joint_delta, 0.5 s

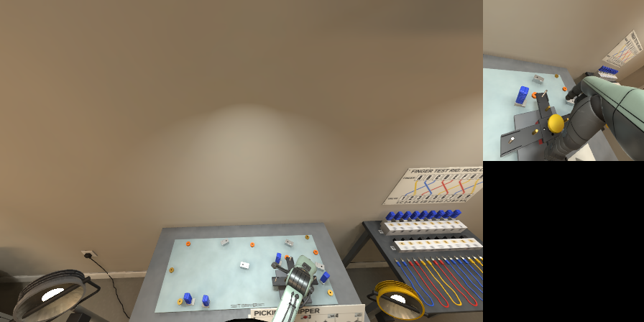R joints 32 -7 104 -4 -59 10, 475 -233 154, 4 1 -100, 77 -64 2, 78, tips 19 -9 148, 20 124 149, 8 52 90, -13 48 79. Torso joints 833. Base. Camera 117 6 1068, 80 5 -60, 7 -100 0

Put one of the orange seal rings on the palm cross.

R351556483420441540471t500521499i500481501m500500500r500500500 B500500500
